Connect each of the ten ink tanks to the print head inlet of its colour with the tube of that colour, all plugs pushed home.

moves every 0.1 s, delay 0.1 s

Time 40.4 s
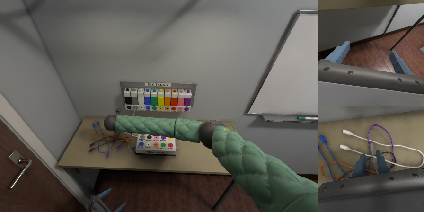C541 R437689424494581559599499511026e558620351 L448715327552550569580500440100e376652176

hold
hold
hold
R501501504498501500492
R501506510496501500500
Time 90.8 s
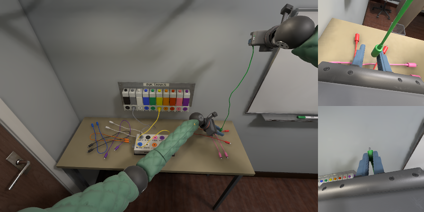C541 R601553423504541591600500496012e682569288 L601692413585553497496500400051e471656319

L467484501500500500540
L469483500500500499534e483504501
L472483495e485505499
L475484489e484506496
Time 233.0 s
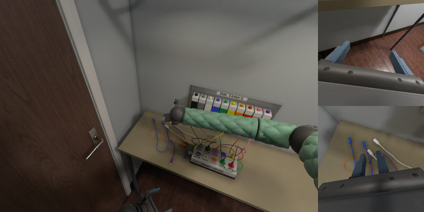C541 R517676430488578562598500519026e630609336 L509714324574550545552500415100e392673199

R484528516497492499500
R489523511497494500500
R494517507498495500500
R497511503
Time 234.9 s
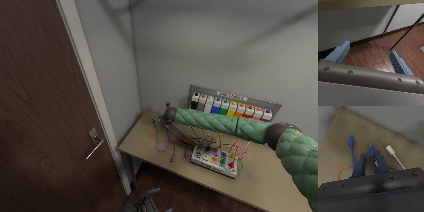C541 R509695443482582555595500531026e616612342 L509714324574550545552500415100e392673199

R499513506
R500511503
R500508501
R500504500500500500500
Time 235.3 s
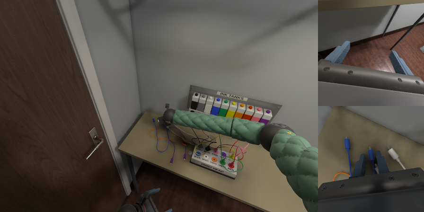C541 R509700446483581556596500529026e613615342 L509714324574550545552500415100e392673199

R500502500
hold
hold
R500498499500500500474
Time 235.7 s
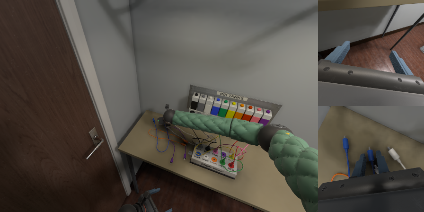C541 R509702446483582555596500529026e613615342 L509714324574550545552500415100e392673199

hold
hold
hold
hold
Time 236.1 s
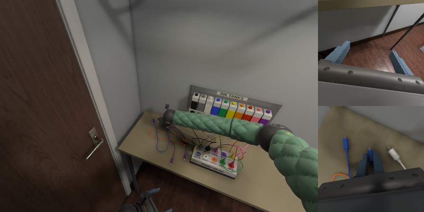C541 R509701446483582555596500529012e613615342 L509714324574550545552500415100e392673199

hold
R501487498
R503474497500501500500
R508463494500505500500e511486502
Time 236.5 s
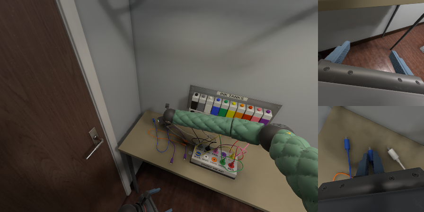C541 R509696445483581555596500529012e615614342 L509714324574550545552500415100e392673199

R513458490500508500500e516485500
R519453486500510500500e521484497
R525454483500511500500e525485494
R530458479500511500500e528486491
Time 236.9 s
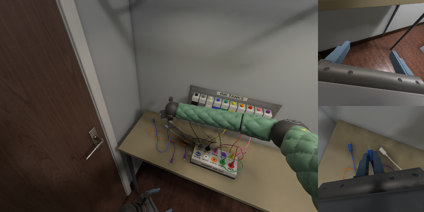C541 R517679440491581557599500515012e625607340 L509715324574550545552500415100e392673199

R535462476500511500500e530487488
R538467474500511500500e531488485
R541470472500512500500e532489482
R543476470500512500500e532491479
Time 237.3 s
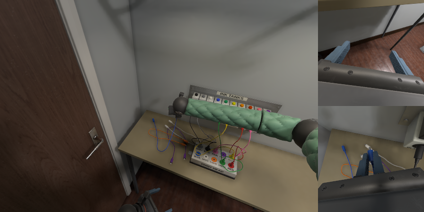C541 R532664430500581558600501499012e639601333 L509714324574550545552500415100e392673199

R545480470500512499500e532492477
R546486470500511499500e531494475
R547490469500511500500e531494473
R549495470500512500500e531494471
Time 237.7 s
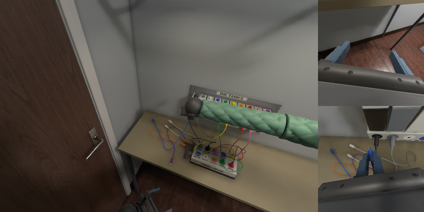C541 R552658417510581558598500482012e654597322 L509714324574550545552500415100e392673199

R548499473500512500500e528495471
R546504477500511499500e524498472
R541508484500509499500e520498476
R533511494500508500500e511500485
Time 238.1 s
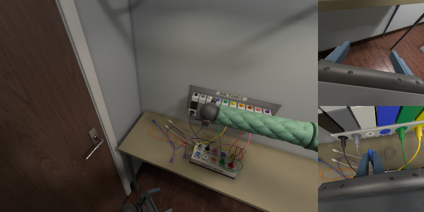C541 R571659408519581556594500467012e665596310 L508714324574550545552500415100e392673200

R524511502500506500500
R514508507500504499500
R508505507500503499500
R502501504
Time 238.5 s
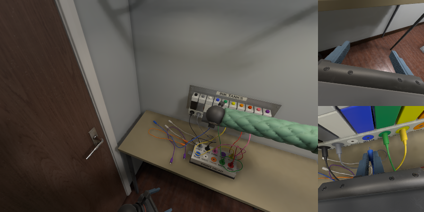C541 R579664411523581554592500460012e666596308 L508715324574550545552500415100e391673200

hold
hold
hold
hold
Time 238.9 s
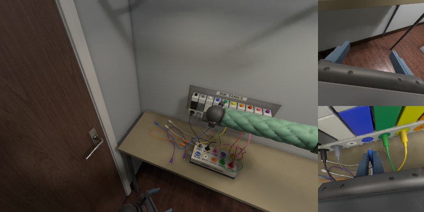C541 R579664411524581554592500460012e666596308 L508714324574550545552500415100e392673199

hold
R498498499
R497498499
hold
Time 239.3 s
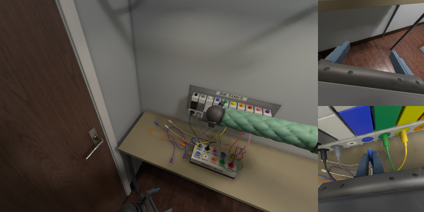C541 R579664411524581554592500460012e666597308 L508715324574550545552500415100e392673199

hold
hold
R502498504502501499500
R504498508504501498500
R503498508504501499500
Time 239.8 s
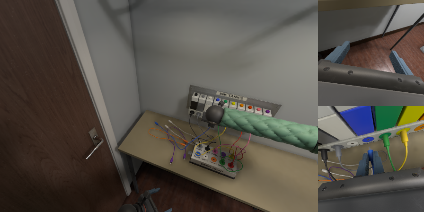C541 R580664412525580555591500459012e665597308 L508714324574550545552500415100e392673200

R502498506
R501498505
R502498505
R503498507501500499500
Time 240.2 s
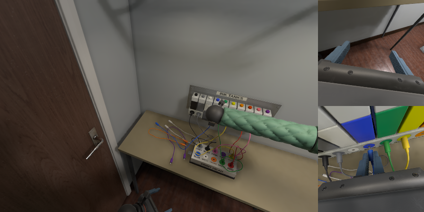C541 R581664415525578557591500459012e665597309 L508714324574550545552500415100e392673199

R504498509502500499500
R504498507502500499500
R504498506
hold
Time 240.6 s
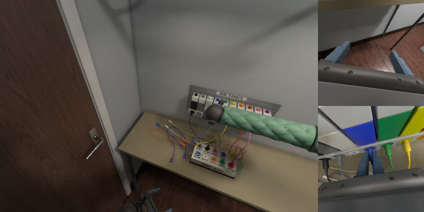C540 R582664417525578557591500459012e665598310 L509714325574550545552500415100e392673200

hold
R504498507
R504498508e498498504
R504498507e498498504
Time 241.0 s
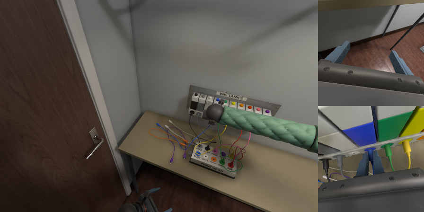C540 R582664418525578557591500459012e665597310 L509715325574550545552500415100e392673201

Re499499502
R503498505503500499500
hold
hold
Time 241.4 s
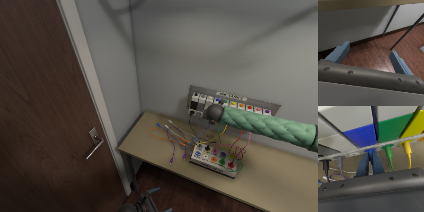C540 R582664418525577558591501459012e665597310 L509715325574550545552500415100e392673201

R502498501500500499500
R501498499499500500500
R500498498
R500499498500501500513
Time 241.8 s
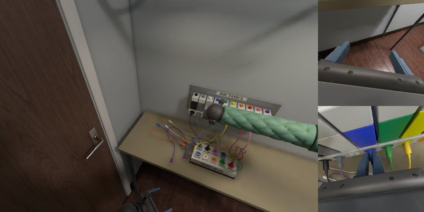C541 R582664417525578557591501460012e665597309 L509715324574550545552500415100e392673200

hold
hold
hold
R499497498
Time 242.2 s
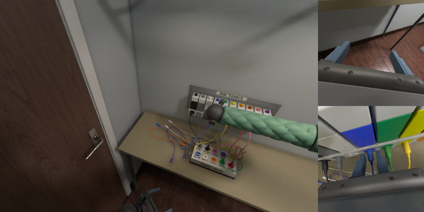C541 R582664417525578557591501459025e665597309 L508715324574550545552500415100e392673199

R496492493
R493487488
R488482488500499500500
R483480492499497500500
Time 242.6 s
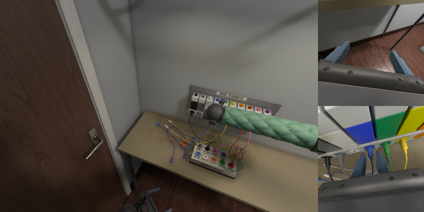C541 R581661414525578557591500459025e666596308 L508715324574550545552500415100e392673199

R469482498498492500500e491496515
R456488505498487501500e484497522
R447496511497482501500e479501526
R444502515496479501500e474504528
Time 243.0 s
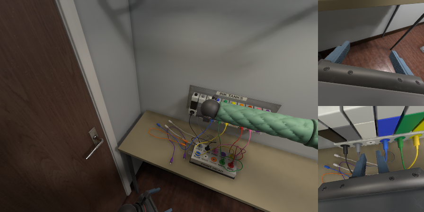C541 R564655416514580558597500476025e660595316 L508714324574550545552500415100e392673200

R443507516496479500500e472505529
R444508516497479500500e471504528
R446512515497479500500e470505527
R448516515497479500500e468506526
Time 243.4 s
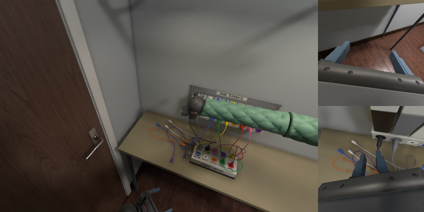C541 R541660423497583555600500507025e649596327 L509715324574550545552500415100e392673199

R447519515496479500500e465506527
R450521515496479500500e464506526
R451526515497479499500e462507525
R456529514497479499500e461508523
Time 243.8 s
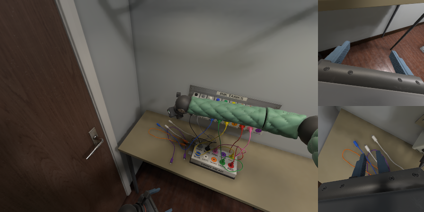C541 R519670430481586547593500537025e634598338 L509714324574550545552500415100e392673199

R461531511497481499500e463509519
R469531509498483499500e467509516
R478528505498486498500
R486523504499489499500
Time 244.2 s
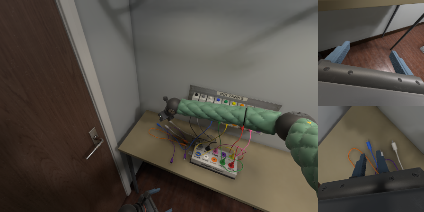C541 R506683434472588537580500559025e622601344 L509714324574550545552500415100e393673199

R492517502499492499500
R496511500500495500500
R498504500500497500500
hold
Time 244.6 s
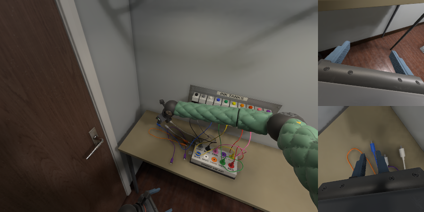C541 R503689435470589534575500566025e618604345 L509714324574550545552500415100e392673199

hold
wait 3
R502498499
hold
R502499498
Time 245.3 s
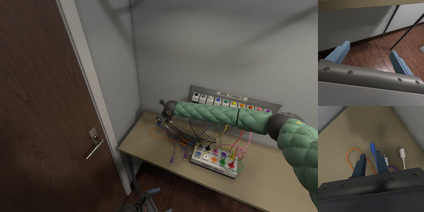C541 R503689435470589534575500566025e618603345 L509714324574550545552500415100e392673199

hold
hold
hold
R497502503
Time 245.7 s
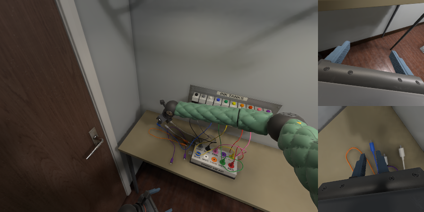C541 R504689435470589534575500566025e618603345 L509714324574550545552500415100e392673199

R495507506501500501500
R494512508501499501500
R495514507502499501500
R495515506502499501500
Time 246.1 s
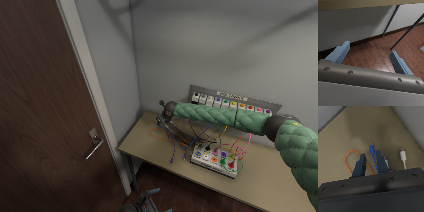C541 R502693438469588535574500567025e614607346 L509714324574550545552500415100e392673199

R497515503
R499511501e490506501
R499509500e490504502
R499505500
